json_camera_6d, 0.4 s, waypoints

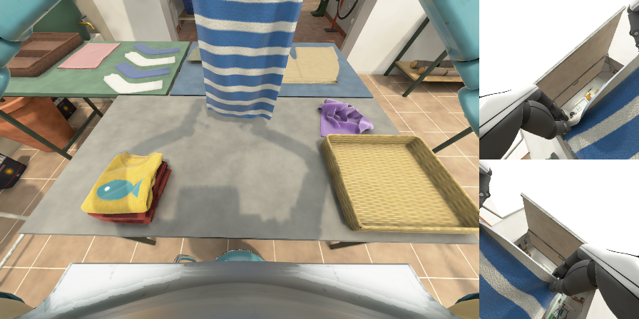R 140 -453 286, -14 -46 87, -8 -88 -48, 0, tips 14 39 126, 22 54 127, 4 52 126. L -102 -452 285, 11 -47 88, -6 88 48, 0, tips 16 -36 125, 22 -51 126, 6 -49 125. Base. Head 0 56. Camera 1330, 0 -56 -83
{"right": {"position": [0.140, -0.453, 0.286], "rotation": [-0.987, 0.135, -0.091, -0.076, -0.876, -0.476], "gripper": 0.000, "thumb": [0.014, 0.039, 0.126], "index": [0.022, 0.054, 0.127], "middle": [0.004, 0.052, 0.126]}, "left": {"position": [-0.102, -0.452, 0.285], "rotation": [0.992, 0.108, -0.072, -0.061, 0.877, 0.477], "gripper": 0.000, "thumb": [0.016, -0.036, 0.125], "index": [0.022, -0.051, 0.126], "middle": [0.006, -0.049, 0.125]}, "base": [0.000, 0.000, 0.000], "head": [0.001, 0.979]}

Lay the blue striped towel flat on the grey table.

{"right": {"position": [0.141, -0.306, 0.307], "rotation": [-0.981, 0.158, -0.108, -0.135, -0.971, -0.197], "gripper": 0.000, "thumb": [0.021, 0.081, 0.102], "index": [0.018, 0.025, 0.111], "middle": [0.005, 0.036, 0.118]}, "left": {"position": [-0.103, -0.305, 0.307], "rotation": [0.981, 0.162, -0.107, -0.140, 0.972, 0.189], "gripper": 0.000, "thumb": [0.020, -0.078, 0.103], "index": [0.018, -0.024, 0.112], "middle": [0.005, -0.038, 0.118]}, "base": [0.000, 0.000, 0.000], "head": [0.003, 0.977]}
